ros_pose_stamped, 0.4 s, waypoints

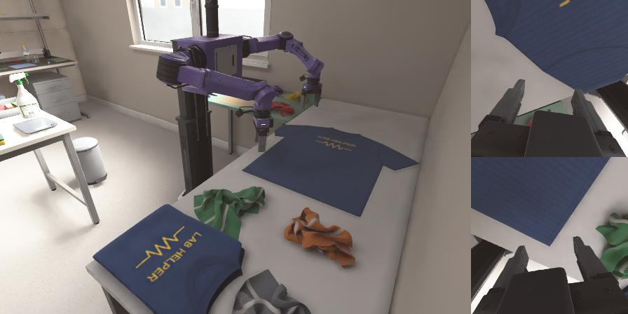R 485 -288 918, 0 0 -100, 60 -80 -1, 76. L 500 296 917, 0 0 -100, -65 -76 0, 78. Base. Camera 908 -1155 1416, -46 73 -50, 85 53 0
right_pose: {position: {x: 0.4848, y: -0.2876, z: 0.9176}, orientation: {x: -0.948, y: -0.317, z: 0.000, w: 0.003}}
right_gripper: {position: 0.0756}
left_pose: {position: {x: 0.4997, y: 0.2962, z: 0.9169}, orientation: {x: -0.939, y: 0.343, z: 0.001, w: 0.001}}
left_gripper: {position: 0.0780}
base: {forward: 0.0000, left: 0.0000, turn_left: 0.000}

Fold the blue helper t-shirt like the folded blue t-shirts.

right_pose: {position: {x: 0.5016, y: -0.2906, z: 0.8831}, orientation: {x: -0.882, y: -0.471, z: -0.003, w: 0.001}}
right_gripper: {position: 0.0706}
left_pose: {position: {x: 0.5246, y: 0.3036, z: 0.8829}, orientation: {x: -0.864, y: 0.503, z: -0.001, w: 0.002}}
left_gripper: {position: 0.0730}
base: {forward: 0.0001, left: 0.0000, turn_left: 0.000}
